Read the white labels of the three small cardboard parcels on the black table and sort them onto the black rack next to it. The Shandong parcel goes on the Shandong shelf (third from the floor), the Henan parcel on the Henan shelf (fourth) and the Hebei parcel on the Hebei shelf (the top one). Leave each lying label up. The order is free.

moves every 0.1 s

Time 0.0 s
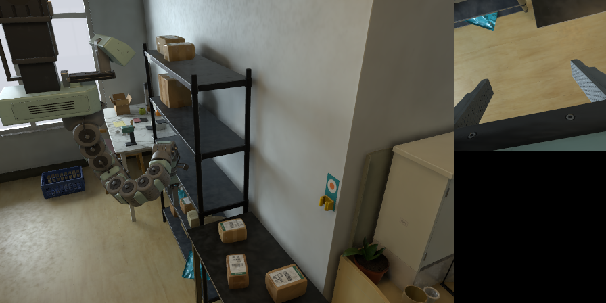C526 R429740597500600500541500409110e428673543

hold
B501499496
B502496487
B504492475
B506488462
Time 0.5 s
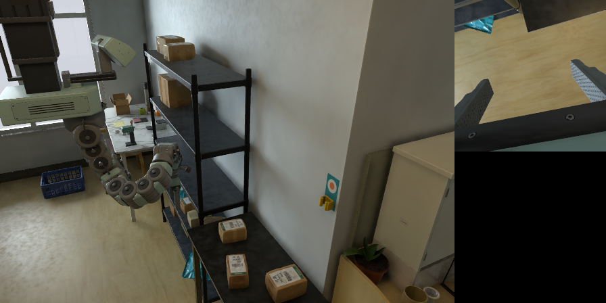C526 R434740590500600500536500407110e429673539

B508485450
B509482441
B510479433
B511477428
B512477425
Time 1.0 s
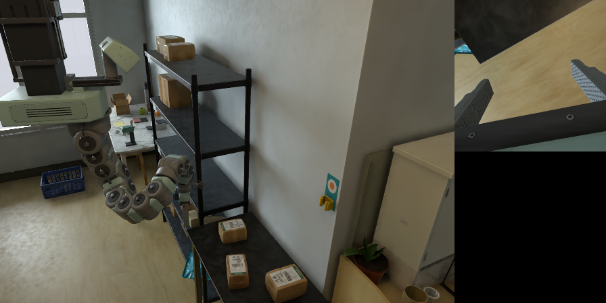C526 R452740556500600500512500401110e435673509

B511477424
B510477426
B509477430
B509480436
B508483444
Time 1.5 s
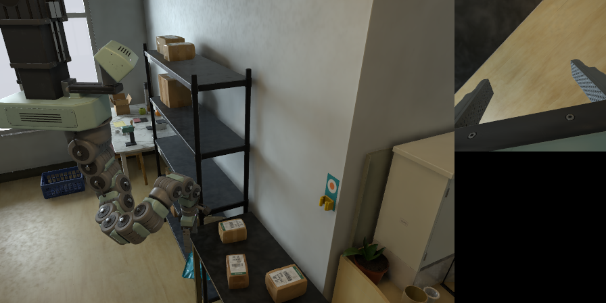C526 R461740515500600500486500401110e432673473

B507486454
B506489465
B504493477
hold
hold
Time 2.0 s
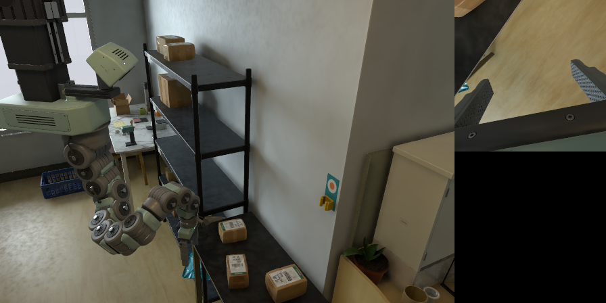C526 R462740500500600500477500403110e428673458

hold
hold
hold
R508500504504498498500e500507499
R517500508508497497500e501515498
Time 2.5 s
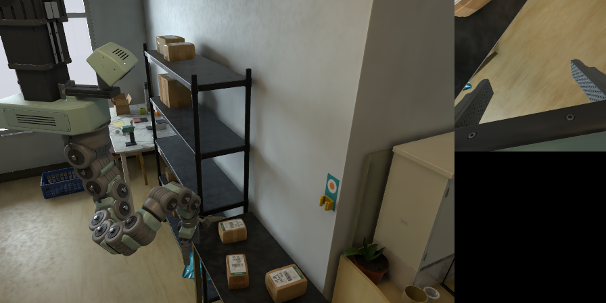C526 R464740502501600504478504402110e428674459

R524500508511495496500
R530501505512494495500e500517495
R537503501512493493500e499519495
R543505500513492490500e502522497
R549507500512491488500
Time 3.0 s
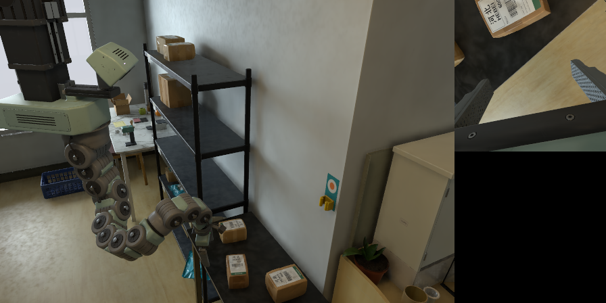C526 R483742504510596527493528404110e430684457

R553509499510490487500
R556510498506489485500
R557510495502490484500
R556511491498492483500
R557510490496493482500
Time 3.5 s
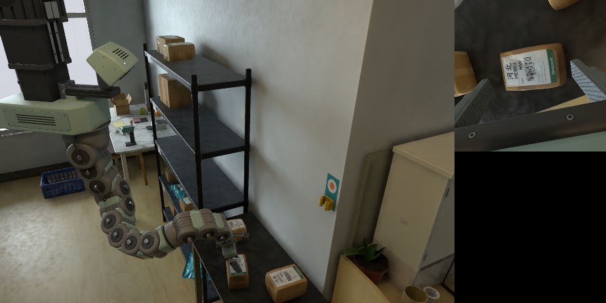C526 R511747502527589537518533407110e438693461

R554510489494494481500
R551509487493496481500
R547508487492497481500
R544507488492498482500e504508511
R539506490493499484500
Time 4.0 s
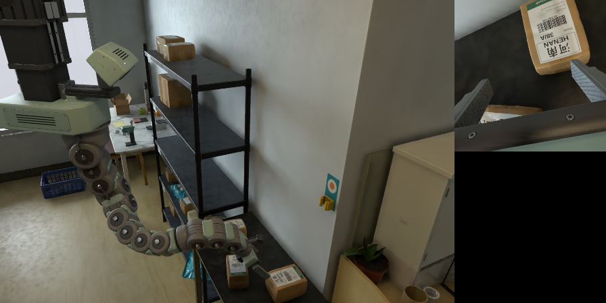C526 R536753497550581531533516407110e444698468

R534504490494500486500
R530503492495500487500
R527503492495501489500
R521502494496501491500
R518500496497500492500
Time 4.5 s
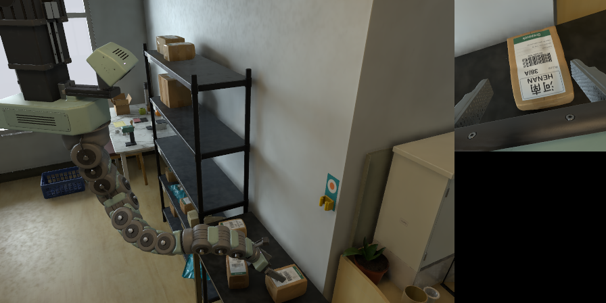C526 R550754494564572526535502407110e447703473

R510501496
R504500498499501498500
hold
hold
R505504500
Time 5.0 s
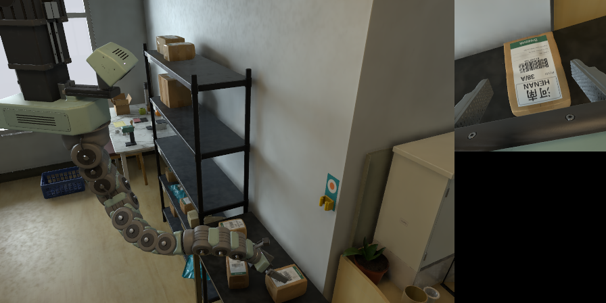C526 R552755493566571525535500406110e447704474

R510511501
R514517503
R514522504
R513525504
R514524505
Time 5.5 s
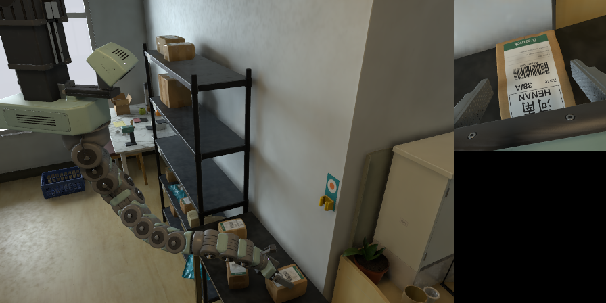C526 R559765495566571525535501406110e454707481

R514524504
R512523504
R511519503
R509517502499501500494
R508512503
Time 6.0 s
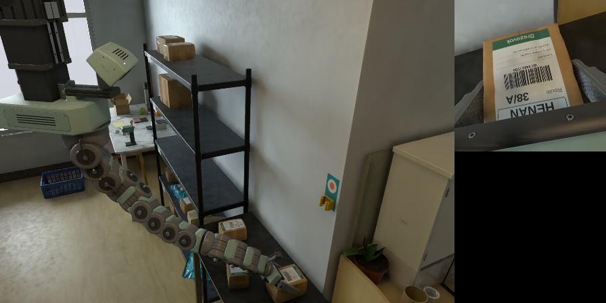C526 R565775497566571525535500406110e463708488

R505510502
hold
R500502500500500500494
R500501500
R500501500500500500494
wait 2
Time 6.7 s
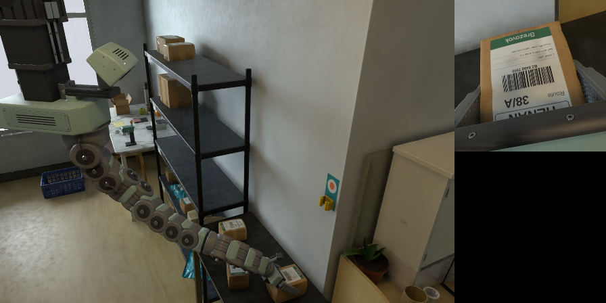C526 R566777497566571525535500406104e465707489

R497494498
R493486496
R490477494
R488472494500500499500
R485467493
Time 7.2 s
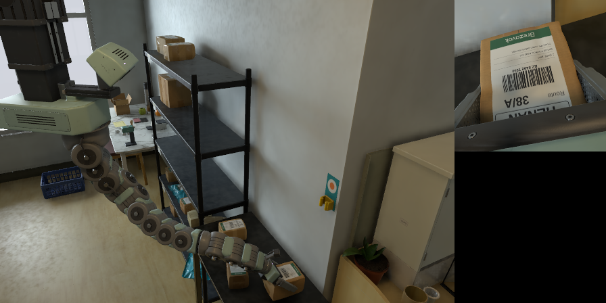C526 R562769495566571524534499406104e458707485

R482466492
R481466495
R482468499501499500500e482485479
R484470504501498500500
R485475505501498501500
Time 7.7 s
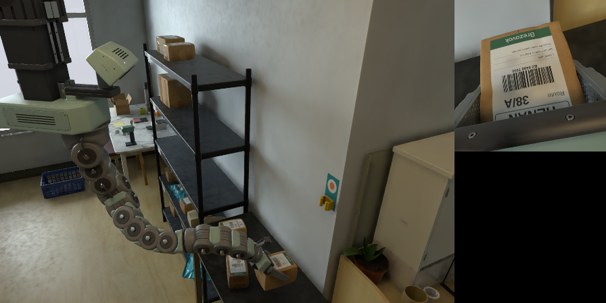C526 R552753493566571524535499406104e448702474

R487479506501498501500
R490481506500498500500
R494488504500498500500
hold
hold
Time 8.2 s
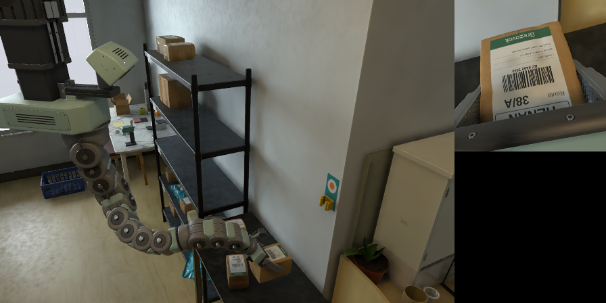C526 R547746496565571526538500407104e444699471

hold
B499500500
B493495499
B483487497
B471478494
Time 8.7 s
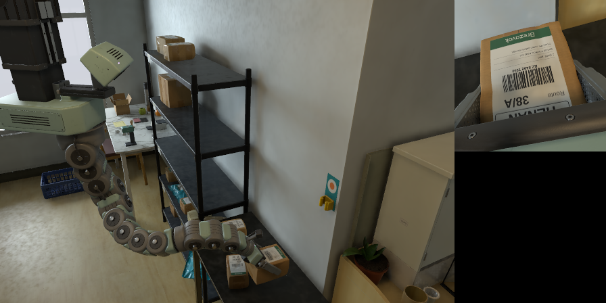C526 R542746492565571526537500407104e441699469

B461471492
B455466491
B454465491
B456467492
B462471493
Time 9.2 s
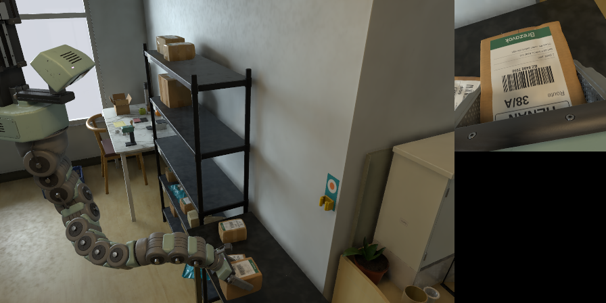C526 R513746474566571524534500406104e413699454

B471478494
B482487496
hold
hold
hold
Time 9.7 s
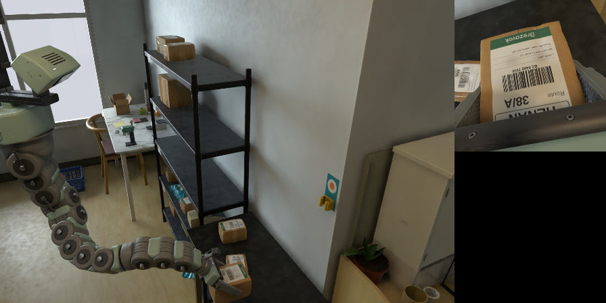C526 R506746470566571523533500406104e402699449

hold
hold
hold
R496495509500498500500
R491489520501495501500
R486484530501492501500
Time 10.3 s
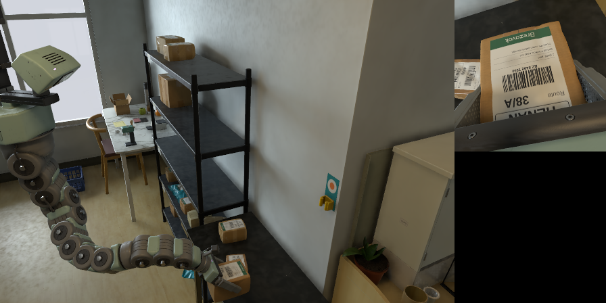C526 R504744474565572525536500407104e401698449

R484481535501491500500
R480479541502489501500
R478476546502488501500
R479473547502488500500
R478474548502488501500e504490505
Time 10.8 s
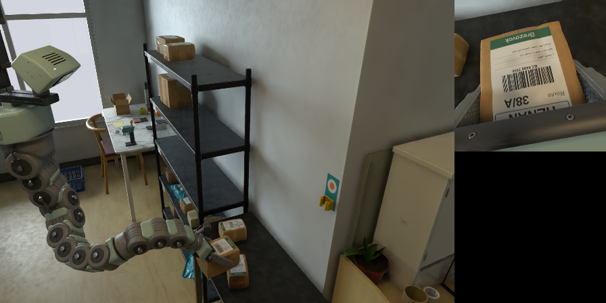C526 R494733495559571538552502415104e400695450

R477474548502487501500e506490506
R478473548502487501500e507491508
R476474548502488501500e507493510
R477473548503488501500e510493512
R477473547503488501500e512494514
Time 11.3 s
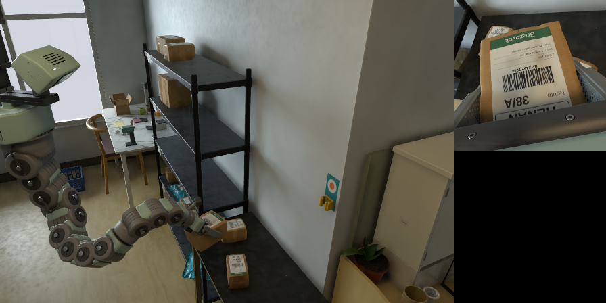C526 R481720519548571551569505428104e403691455

R477472548503488500500e514492516
R476473548503488500500
R475474547503489501500
R475474548503489501500
R475473548503489501500
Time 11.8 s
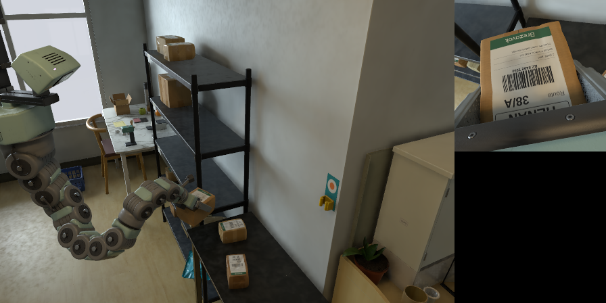C526 R468706544536569563582509443104e410687465

R474473547503489501500e516488524
R474473545503490501500e513482518
R473474546503491500500e512482521
R473475545503492500500e511487526
R472475545503492500500e510488529
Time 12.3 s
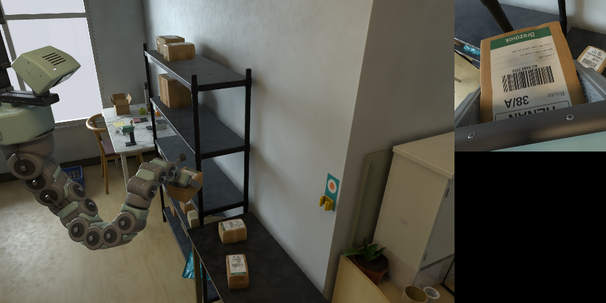C526 R453693568524566571590512458104e417680477

R473474544503492500500
R473474544503493500500
R473474544503494499500
R473475544503495499500
R475475544502497499500
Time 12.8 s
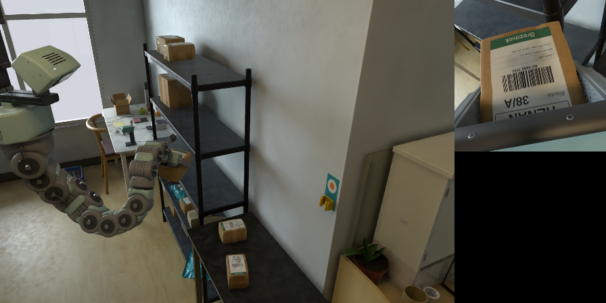C526 R439680591516562577594513470104e421673497

R478475545502498498500
R482474547502499498500
R488476549502501498500
R494478551502503498500
R502481552501506498500
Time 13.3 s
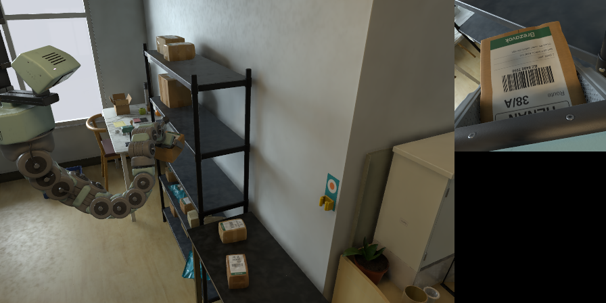C526 R430668616518560578595511470104e419665522

R510484552500508498500
R516487552498510498500
R522489550497513498500
R528490547497515499500e466474555
R533493543497516499500
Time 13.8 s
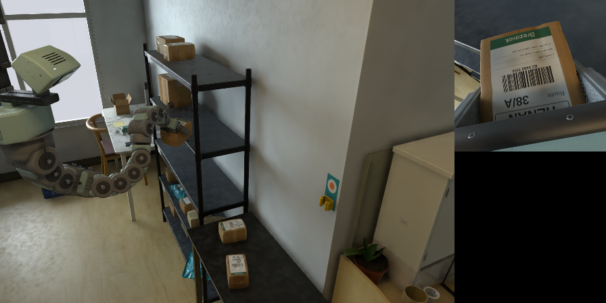C526 R438662643531563571588508454104e408654552

R542495537496519500500
R544499531495519500500e465477569
R545503520495517500500e479475555
R545504513495515500500e491471542
R541505509496512499500
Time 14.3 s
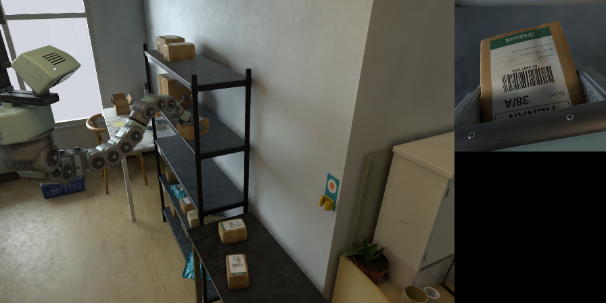C526 R460663659548569554571505430104e393640583

R537506505496510499500e503470521
R529511501496508499500
R523513500497505499500
R513516499
R506516497500501500500
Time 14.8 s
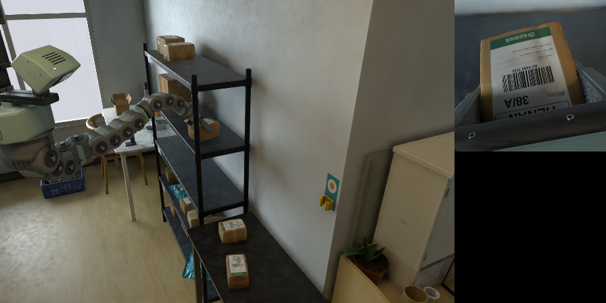C526 R473669662555571544563500422104e395630590

R502512497
R501508499
R500504500
hold
hold
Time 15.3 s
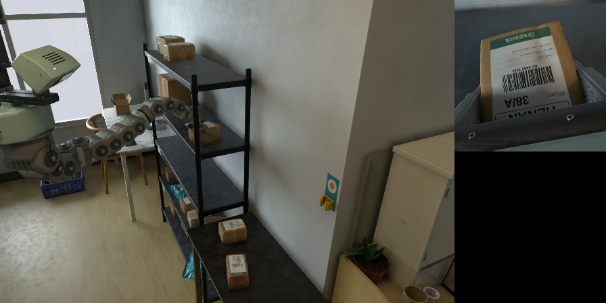C526 R473673661555571544562500422104e395634589

R500501500500500500510
hold
hold
hold
R500500499
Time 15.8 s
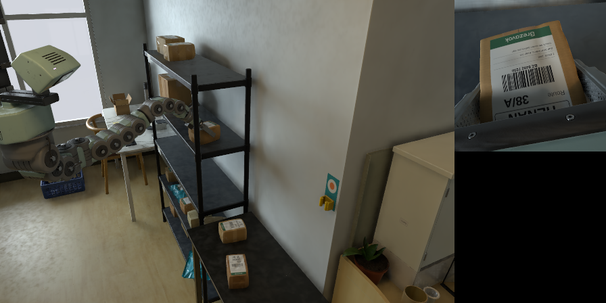C526 R473673661555571544562500422110e395634589

R497499493501501500500
R492498487502502500500
R483495483502501498500e489528485
R476491480502500497500e487528480
R466487478502499496500e485524475
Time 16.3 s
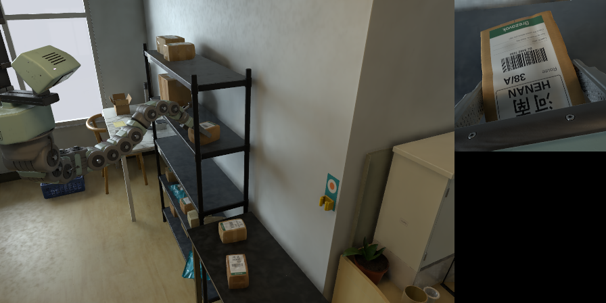C526 R466671654557568546561501421110e391645583

R462482477502498496500
R461483474502499496500
R464489471503501496500
R467504473504501495500
R471520477505501493500
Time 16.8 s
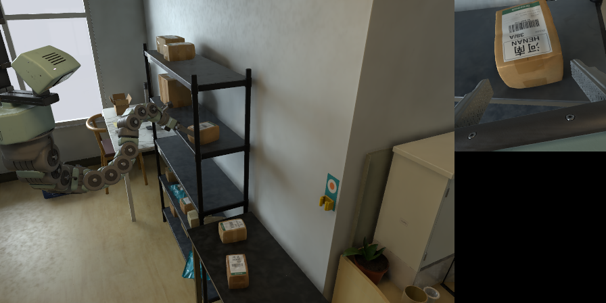C526 R447664640563559550562500421110e392657563

R474533480506501493500
R478542479506502495500
R487548477504503497500e497541465
R497550477502504499500e498534468
R506550476501504501500
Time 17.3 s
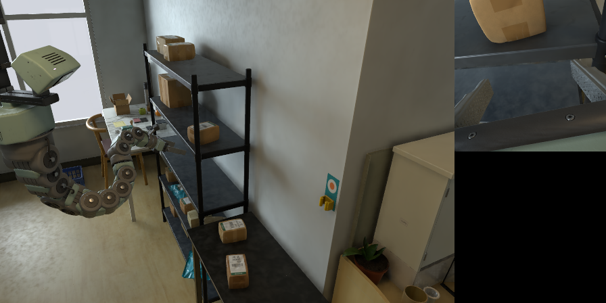C526 R438686629571549551558501419110e392678545

R511550474499505503500
R514550472498505505500
R516546471497505505500
R517545468497505506500
R516543466496506507500
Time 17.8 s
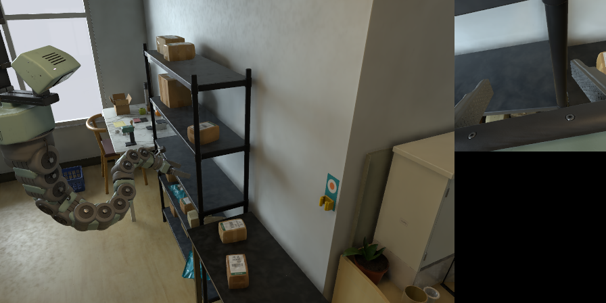C526 R445711614571555543551502414110e393692532

R517541463496506507500e506512476
R516540461496506507500
R515539458496506508500
R512535461496505508500
R512531462497505507500
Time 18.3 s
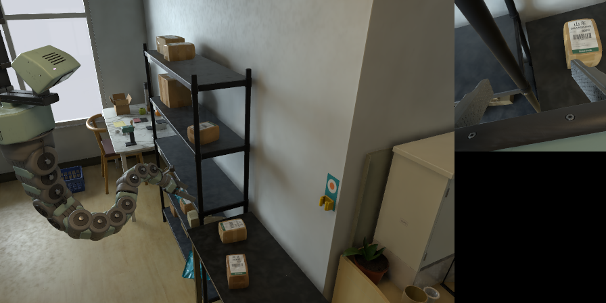C526 R453732594567567531541502409110e395699519

R509529465497504506500
R508526468497504506500
R507522472498504505500e503504483
R506518475498503504500
R504515477498503504500
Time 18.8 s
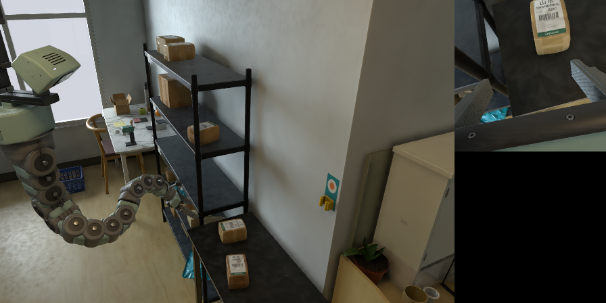C526 R458745578562575524534501406110e396702509

R503511485499502503500
R502505493
hold
hold
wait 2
B501501500
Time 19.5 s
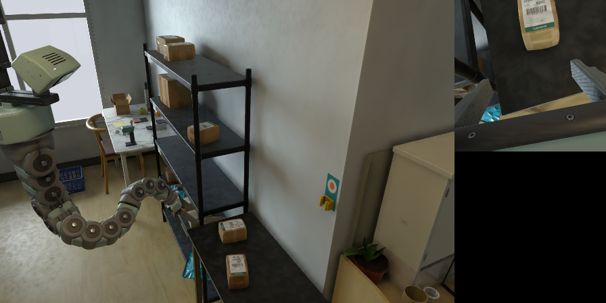C526 R459748574561576522533501405110e397703506

B506505500
B516514500
B528523500
B538531500
B543535500
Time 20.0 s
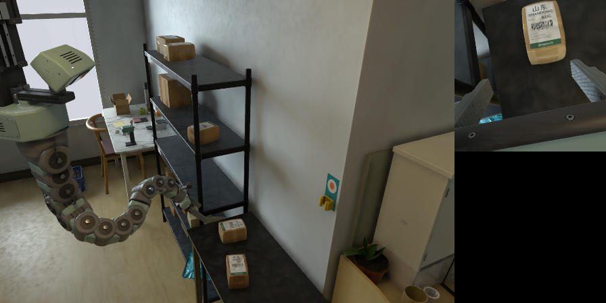C526 R471748579561576522533501405110e409703512

B542535500
B538531500
B530525500
B518515501
B506505501
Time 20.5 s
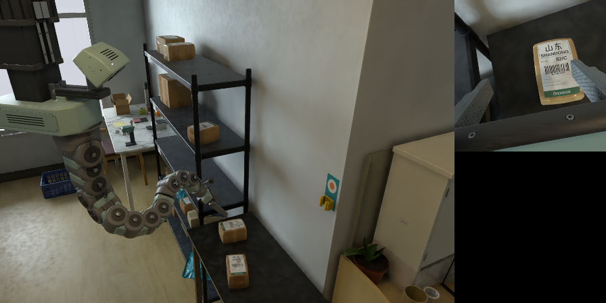C526 R494747589561576522533501406110e431703522

hold
hold
hold
hold
hold
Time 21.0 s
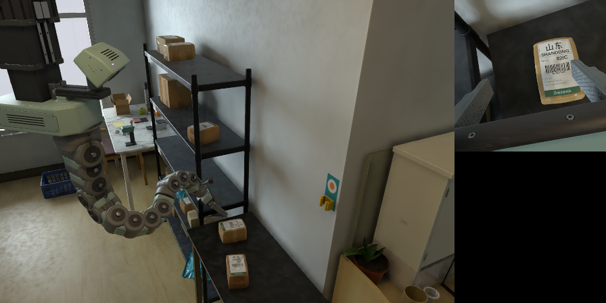C526 R493748589561576522533501406110e431703522

R501506491499501502500
R502512483498503503500
R502515479498504504500
R501514480498503504500
R501512482499502504500
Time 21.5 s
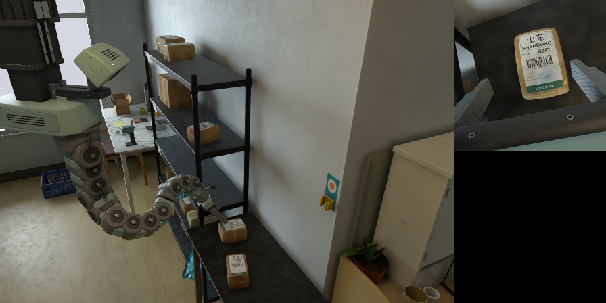C526 R494754580557581517528500404110e431705518

R500509485499502503500
R500505492
R500502497
hold
hold
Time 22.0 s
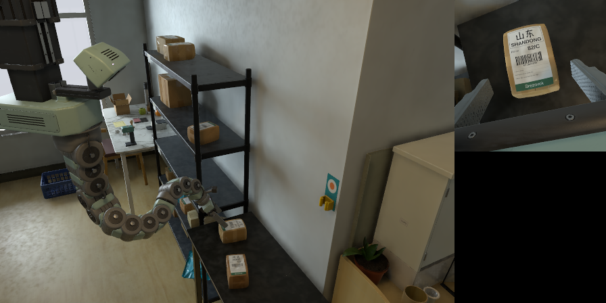C526 R494756577555582516527500404110e431705516

R504506501
R508512502
R511517503
R512520503
R513524503500501500500
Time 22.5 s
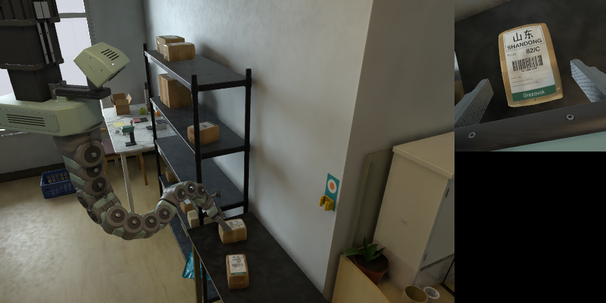C526 R499764578555582515527500404110e431708518

R514524504
R514524504
R514523505e504506510
R513523504
R512520503
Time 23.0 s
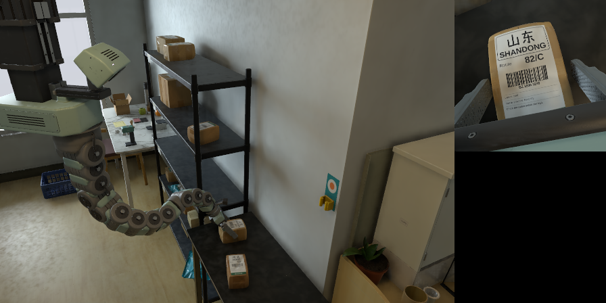C526 R506776580555582515526500404110e433712524

R509518502
R508517502500500500494
R506513502
R505509501
R503504501
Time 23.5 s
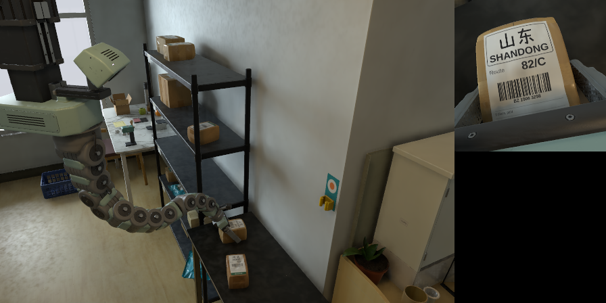C526 R510783581555582515526500404104e433715528

R501500501500500500494
R500499501500500500494
R500500500500500500494
R500500500500500500494
R500500500500500500494
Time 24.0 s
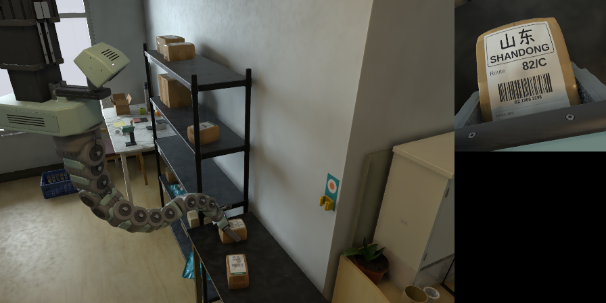C526 R510783581555582515526500404090e433715529

R500500500500500500494
hold
R500500500500500500494
R501499500
R503492501
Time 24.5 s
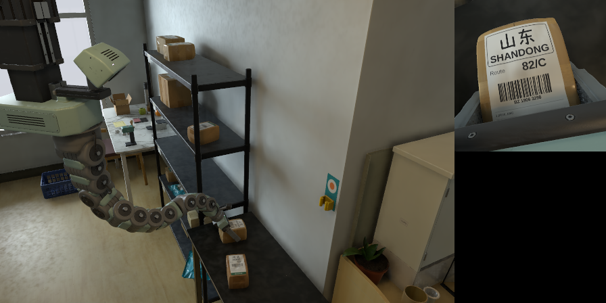C526 R510783581555582515526500404089e433715529

R504484501
R504475501
R499471500
R488475499499499500500
R476481500499498500500
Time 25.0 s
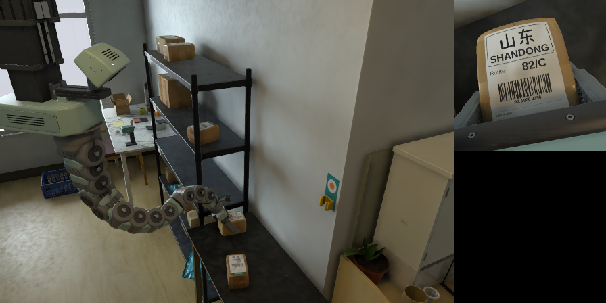C526 R508770582555582515527499404089e435710526

R469492498499498500500e490498485
R470498499500498500500e489500486
R473502499499498500500
R478501499
R487500500500499501500
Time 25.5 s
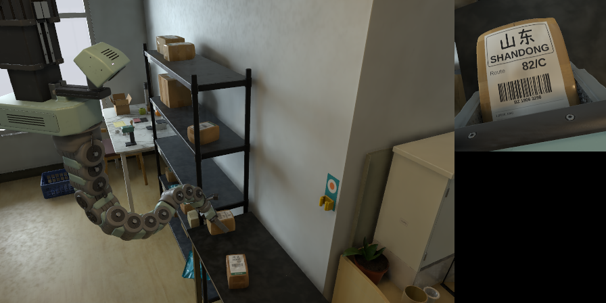C526 R494769581556582516530498405089e429711520

hold
hold
hold
hold
hold
R490502500500499500500
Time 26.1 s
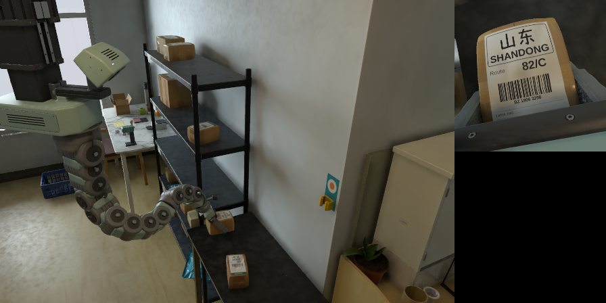C526 R494769581555582517531499405089e429711519

R478504500
R467507499499498500500
R461506501499497499500
R454506503500496500500e478507489
R448506504500495500500e477506488
